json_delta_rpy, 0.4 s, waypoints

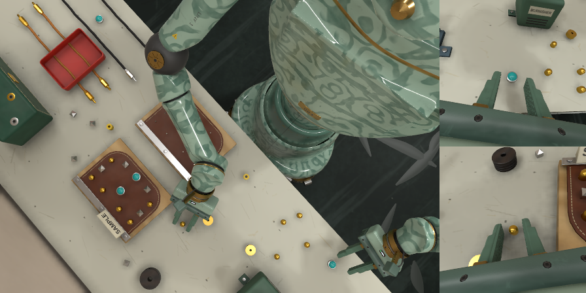R 542 -61 18, 75 15 -65, 20 -98 0, 30. L 341 330 52, 73 -24 -64, -32 -95 0, 38. Base. Camera 404 -40 1125, -8 -7 -99, -64 77 -1

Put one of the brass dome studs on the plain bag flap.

{"right": {"position": {"x": 0.2, "y": 0.5, "z": -1.5}, "grip": 0.00}, "left": {"position": {"x": 0.2, "y": 0.2, "z": -0.2}, "rotation": {"roll": 0.0, "pitch": -0.1, "yaw": 0.0}}, "base": {"forward": 0.1, "left": 0.0, "turn_left": 0.0}}
